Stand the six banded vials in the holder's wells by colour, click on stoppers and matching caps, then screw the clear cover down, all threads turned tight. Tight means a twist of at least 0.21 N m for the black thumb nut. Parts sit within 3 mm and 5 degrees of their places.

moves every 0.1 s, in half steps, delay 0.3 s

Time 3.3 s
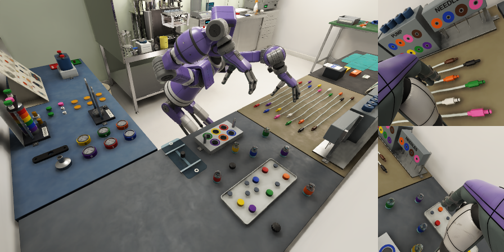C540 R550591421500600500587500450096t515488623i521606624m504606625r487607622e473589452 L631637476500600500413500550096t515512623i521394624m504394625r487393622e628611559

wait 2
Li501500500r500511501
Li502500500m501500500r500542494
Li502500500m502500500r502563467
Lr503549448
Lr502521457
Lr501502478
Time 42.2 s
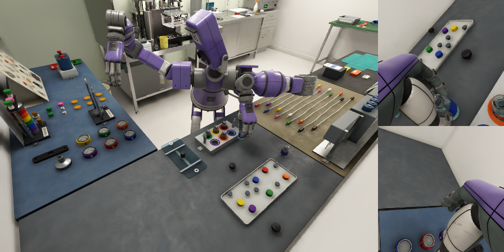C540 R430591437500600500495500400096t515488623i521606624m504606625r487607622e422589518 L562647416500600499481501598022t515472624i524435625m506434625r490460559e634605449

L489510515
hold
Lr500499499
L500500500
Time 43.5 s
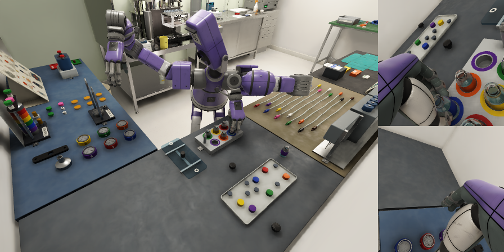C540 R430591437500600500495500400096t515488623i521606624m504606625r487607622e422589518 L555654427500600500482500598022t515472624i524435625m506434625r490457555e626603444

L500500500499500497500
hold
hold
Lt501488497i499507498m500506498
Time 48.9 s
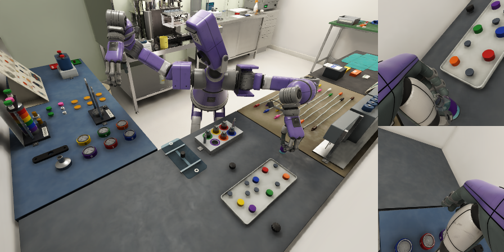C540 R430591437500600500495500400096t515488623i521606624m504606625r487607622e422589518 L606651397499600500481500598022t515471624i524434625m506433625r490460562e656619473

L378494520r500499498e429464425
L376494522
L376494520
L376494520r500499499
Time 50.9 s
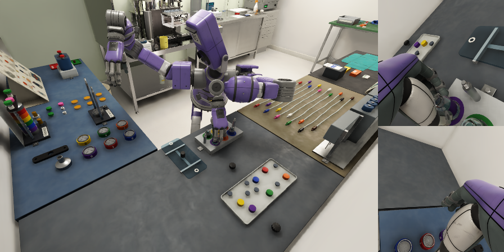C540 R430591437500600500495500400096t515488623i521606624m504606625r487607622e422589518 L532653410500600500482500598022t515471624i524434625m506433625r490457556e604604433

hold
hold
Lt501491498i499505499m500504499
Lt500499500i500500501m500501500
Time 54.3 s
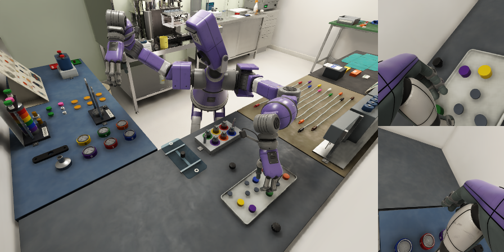C540 R430591437500600500495500400096t515488623i521606624m504606625r487607622e422589518 L569654350500600500482500598032t515477624i524430625m506429625r490460566e612614433

L498516499t500496500m500502500r499500500
Lt501489498i499506499m500505499r500500498
L500502500t500499500i500501500m500501500r500500499
Lt500504501i500499501r500500501
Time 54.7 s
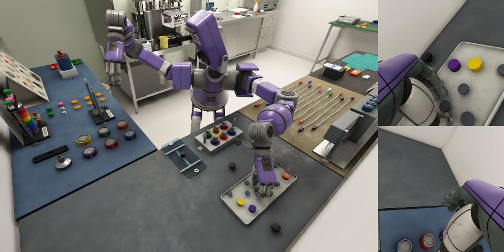C540 R430591436500600500495500400096t515488623i521606624m504606625r487607622e422589518 L567663350500600500483500598026t515473624i524433625m506431625r490460566e611619432

L500500500i500497501
Lt500500501i500502500m500501500r500500501
Lt500495500i500506500m500504501
Lt500494500
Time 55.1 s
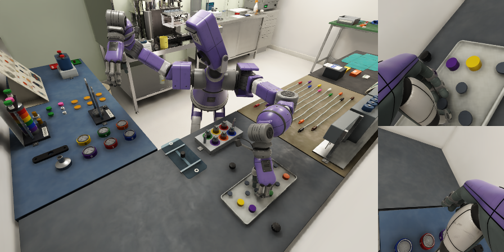C540 R430591437500600500495500400096t515488623i521606624m504606625r487607622e422589518 L567664350500600500483500598021t515470624i524435625m506434625r490460565e611619432

Lm500504500
Lt500495499i500503499m500502499
Lt501487496i499506498m500506498r500500497
Lt501483494i499508497m500507497
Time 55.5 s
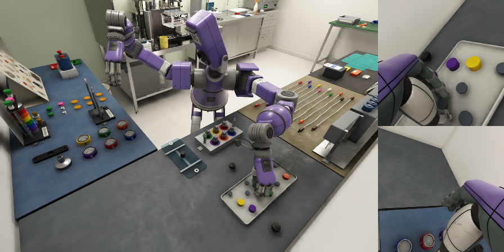C540 R430591437500600500495500400096t515488623i521606624m504606625r487607622e422589518 L567664350500600500483500598016t515469625i524439626m506436626r490460566e611619432

L500500500t501487496i499507498r500500497
Lt501489496i499506498r500500497
L500496500t501491497e499488502
L498478506t500495499i499503499m500503499r500500497e503480505
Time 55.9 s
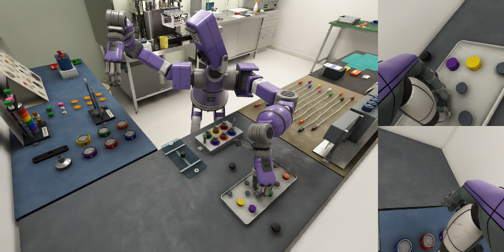C540 R430591437500600500495500400096t515488623i521606624m504606625r487607622e422589518 L567664350500600500483500598010t515465624i524441625m506438625r490460564e611619432

L495456515500504500500t500495499r500499497
L491450541501522498500i499502500
L485454569501542498500t501495499r500499498
L482470591500554500500i500502499m500502499r500499499
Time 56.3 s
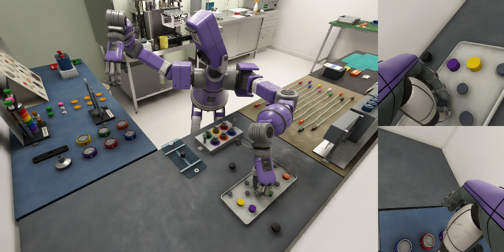C540 R430591436500600500495500400096t515488623i521606624m504606625r487607622e422589518 L567662350500600500483500598010t515465624i524442625m506438625r490460561e611617433

L479480600502560501500t500496499i500502499r500499500
Re501500498 L477486606502562501500t500497499r500500501e565500539
L476488604502562501500i500501500m500501500r500500502e555498538
L475486605502562501500r500501502
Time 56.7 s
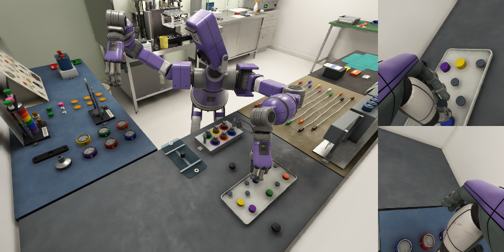C540 R430591437500600500495500400096t515488623i521606624m504606625r487607622e422589518 L564653363501600499508501600011t515466624i523441625m506438625r490458558e621614437

L475486605502562501500t500496499m500502500
L475488607504562501500i499502499m500503499
L477488606504562501500t500497499
L477486606502560501500m500502499e521502521
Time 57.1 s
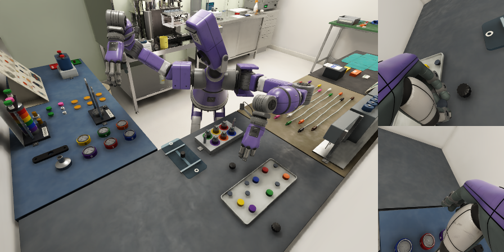C540 R430591437500600500495500400096t515488623i521606624m504606625r487607622e422589518 L559650384501600499550500587012t515466624i524441625m506438625r490458560e634614445

L475486605502562501500e514500515
L475486605502562501500t501493498i500503499m500503498e508502509
L476488602502560501500t501491497i500504499m500504498r500499498e501504503
L477490600502558501500t501490497m500505498e498500499
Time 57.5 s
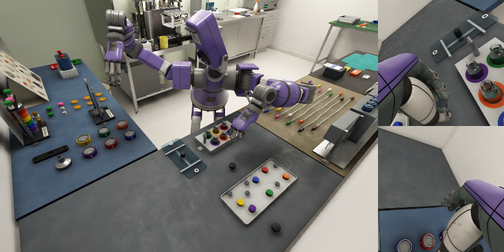C540 R430591437500600500495500400096t515488623i521606624m504606625r487607622e422589518 L554647406501600499582500558012t515467624i523441625m506438625r490459560e640616451

L481494588503552499500t501488497i499505499m500506498r500499497
L485504567503538499500t501488496i498506498r500499498
L489514543504522501500t501489497r500499498
L494512519t500492497i499504498m500505498
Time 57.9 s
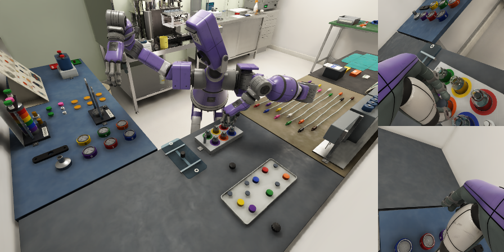C540 R430591437500600500495500400096t515488623i521606624m504606625r487607622e422589518 L549645428501600499598500519010t515465624i524441625m506438625r490458559e641616452

Lt500497499i500502499m500502499
L500500500t500497499r500500501
Lt500496499m500503499r500501502
L500502500t501493498m500504498
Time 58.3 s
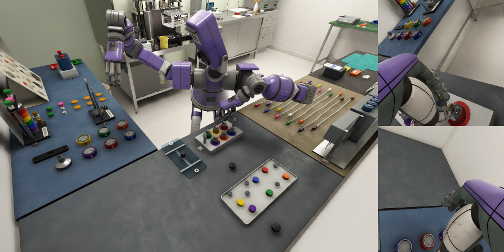C540 R430591437500600500495500400096t515488623i521606624m504606625r487607622e422589518 L547646438500600500600500500010t515465624i523442625m506438625r490457556e640617451

L501510503i499503499r500500499
L501516503
L501518503t500492498m500504499
L500516500t500491498i499504499m500505499
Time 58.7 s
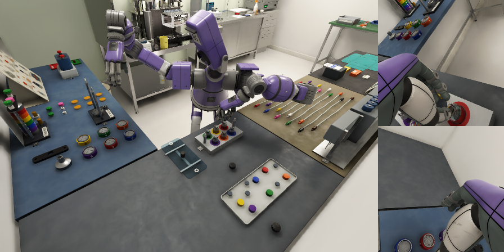C540 R430591437500600500495500400096t515488623i521606624m504606625r487607622e422589518 L547646438500600500600500500011t515466624i524442625m506438625r490458558e640617451

Lt501490497
L500504500t501491498
L500500500498500499500t501494498i500503499m500504498
Lt500496499i500502500m500503499
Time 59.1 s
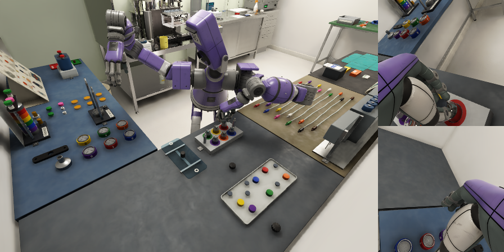C540 R430591437500600500495500400096t515488623i521606624m504606625r487607622e422589518 L547650438500600500600500500011t515466624i524441625m506438625r490457556e641619451

Lt500497499i500501500m500502499r500500501
Lt500498500
Lt500499500i500501500m500501500
L500500500500498500500t500500499i500500499m500499500r500500499
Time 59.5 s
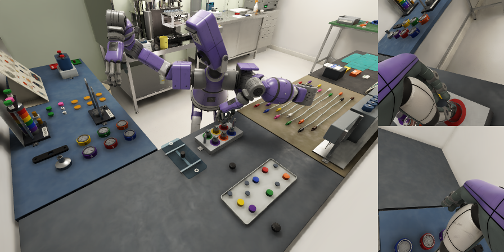C540 R430591437500600500495500400096t515488623i521606624m504606625r487607622e422589518 L547650438501600500600499500011t516466624i524441625m506438625r490457556e641619451

Lt500501500i500499500r500500499
Lt500501500i500498500m500498500
Lt500502500i500497500m500497500
L500498500500502500500t500506500i500493500m500494500r500501502
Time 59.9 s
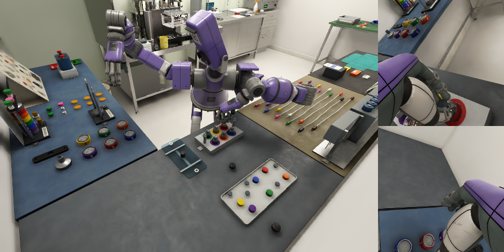C540 R430591437500600500495500400096t515488623i521606624m504606625r487607622e422589518 L547650438501600500600499501013t515467624i524441625m506437625r490457557e641619451

L500492500t500507500i500492500r500501505
L500484500r500502506
L494482500r500501506
L486486498r500501505
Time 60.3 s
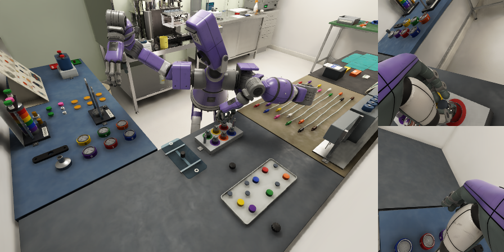C540 R430591437500600500495500400096t515488623i521606624m504606625r487607622e422589518 L547650438501600500600499500020t515470624i524437625m506433625r490458556e641619451

L476492497
L470498495e477488480
L474506496e482490484
L482512498
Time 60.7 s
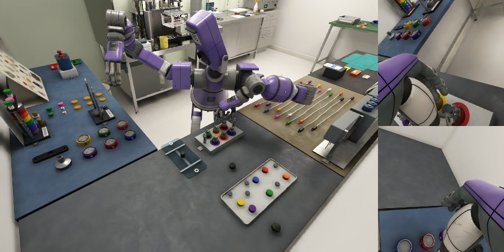C540 R430591437500600500495500400096t515488623i521606624m504606625r487607622e422589518 L546647438501600500600499500029t515475624i524431625m506430625r490460564e640618450

L492516500
L498518499
L500522500
L500526500
